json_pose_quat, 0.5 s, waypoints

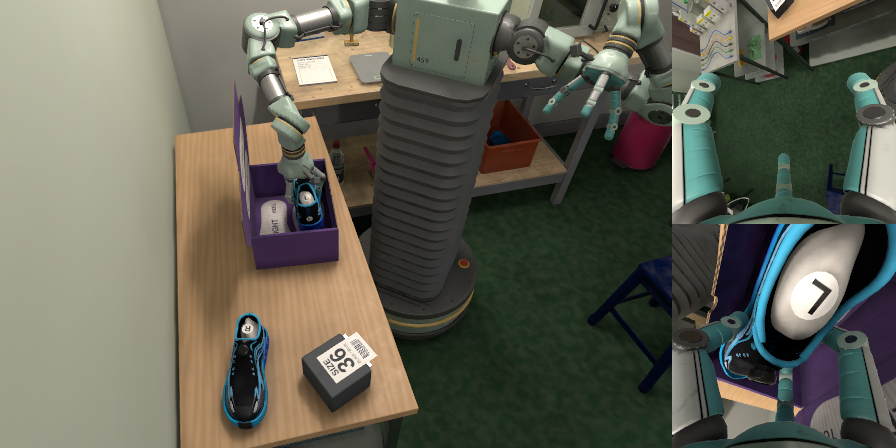R 515 -226 986, -8 -1 -100, 57 -82 -4, 55, tips 0 -52 146, 22 14 144, -23 17 145. L 313 393 1295, 66 -15 -73, -44 -87 -23, 142, tips 0 82 147, 71 -41 147, -71 -41 147. Base. Camera 1393 336 1941, -62 -31 -72, -45 89 -1
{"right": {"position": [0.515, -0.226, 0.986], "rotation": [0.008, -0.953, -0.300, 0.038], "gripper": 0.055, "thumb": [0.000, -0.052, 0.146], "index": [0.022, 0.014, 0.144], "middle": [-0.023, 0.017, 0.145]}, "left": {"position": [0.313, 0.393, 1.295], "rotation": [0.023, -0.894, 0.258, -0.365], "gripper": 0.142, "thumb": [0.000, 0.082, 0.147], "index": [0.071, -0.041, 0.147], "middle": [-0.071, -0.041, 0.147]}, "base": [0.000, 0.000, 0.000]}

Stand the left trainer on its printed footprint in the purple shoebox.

{"right": {"position": [0.515, -0.226, 0.909], "rotation": [0.009, -0.953, -0.300, 0.036], "gripper": 0.040, "thumb": [0.000, -0.032, 0.143], "index": [0.026, 0.005, 0.143], "middle": [-0.024, 0.001, 0.142]}, "left": {"position": [0.312, 0.393, 1.295], "rotation": [0.024, -0.894, 0.258, -0.365]}}
